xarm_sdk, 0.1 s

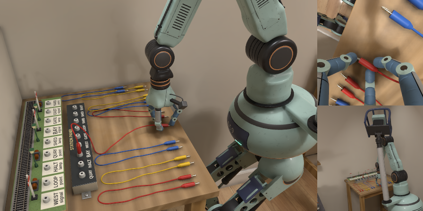R 319 -8 15, -4 0 -100, 100 0 -4, 26, tips 0 -34 147, 13 7 147, -12 7 146. Base. Camera 557 744 612, -24 -80 -55, -96 29 0
arm.set_servo_cartesian([318.6, -8.1, 15.2, -177.9, -0.2, 89.9])
arm.set_gripper_position(156)
arm.move_thumb(0.0, -34.0, 146.7)
arm.move_index(13.2, 7.4, 146.7)
arm.move_middle(-12.1, 6.8, 146.5)
base.move(0.0, 0.0, 0.0)

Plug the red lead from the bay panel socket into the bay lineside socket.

arm.set_servo_cartesian([318.5, -8.3, 14.6, -175.5, 0.1, 89.9])
arm.set_gripper_position(146)
arm.move_thumb(0.0, -33.7, 146.8)
arm.move_index(12.6, 6.8, 146.6)
arm.move_middle(-11.4, 6.1, 146.4)
base.move(-0.1, 0.3, 0.0)
